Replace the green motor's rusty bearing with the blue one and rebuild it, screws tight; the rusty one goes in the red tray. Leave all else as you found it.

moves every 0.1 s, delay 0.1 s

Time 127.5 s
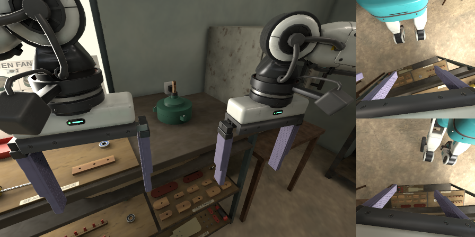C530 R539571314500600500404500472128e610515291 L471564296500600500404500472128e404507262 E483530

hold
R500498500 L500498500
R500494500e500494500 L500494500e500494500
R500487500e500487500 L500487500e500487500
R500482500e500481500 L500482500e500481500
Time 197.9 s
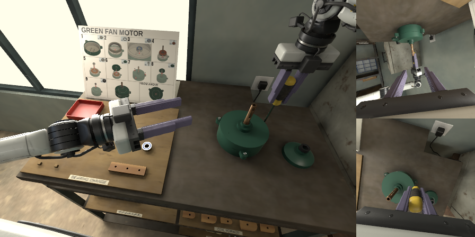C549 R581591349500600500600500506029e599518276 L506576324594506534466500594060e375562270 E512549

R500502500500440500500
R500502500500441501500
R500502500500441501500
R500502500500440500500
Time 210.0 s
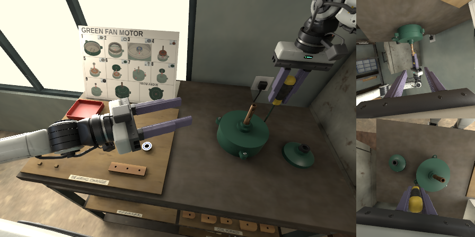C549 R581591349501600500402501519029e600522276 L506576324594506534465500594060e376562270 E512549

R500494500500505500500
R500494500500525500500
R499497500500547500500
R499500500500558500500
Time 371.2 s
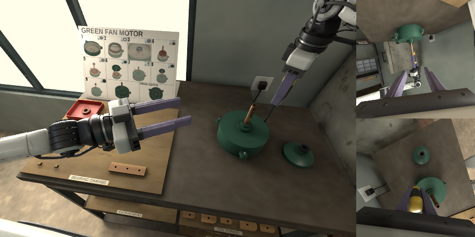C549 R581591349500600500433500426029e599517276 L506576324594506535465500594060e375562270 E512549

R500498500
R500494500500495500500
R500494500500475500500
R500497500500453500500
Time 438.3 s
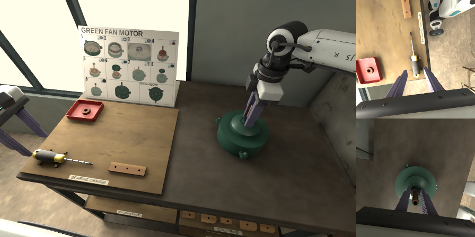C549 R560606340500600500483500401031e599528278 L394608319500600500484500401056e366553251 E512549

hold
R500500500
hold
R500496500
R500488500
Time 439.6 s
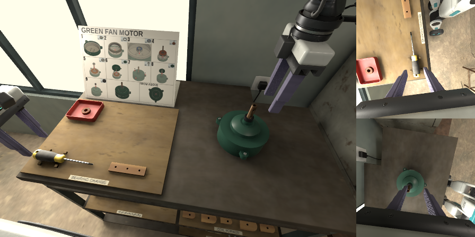C549 R567577327500600501483501401056e610514266 L394608319500600500484500401056e366553250 E512549

R523498460
R516499472
R509500485
R503501494
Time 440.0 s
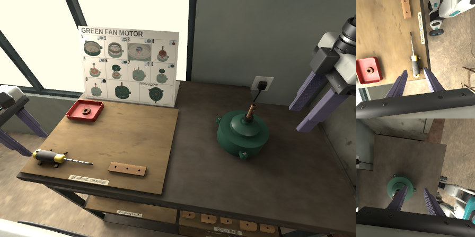C549 R574576314500600501483501401056e620514255 L394608319500600500484500401056e366553251 E512549

hold
hold
R500500500500500500500
hold
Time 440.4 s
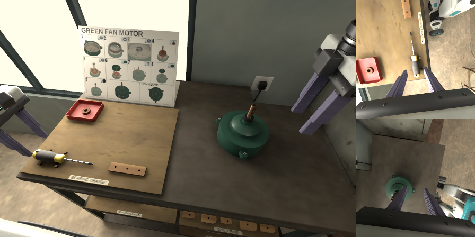C549 R575576314500600500483500401056e620514255 L394608319500600500484500401056e366553250 E512549

hold
hold
hold
hold
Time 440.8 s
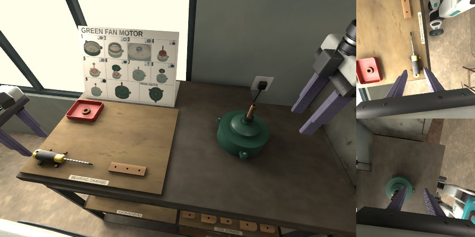C549 R575576314500600500483500401056e620514255 L394608319500600500484500401056e366553250 E512549

done
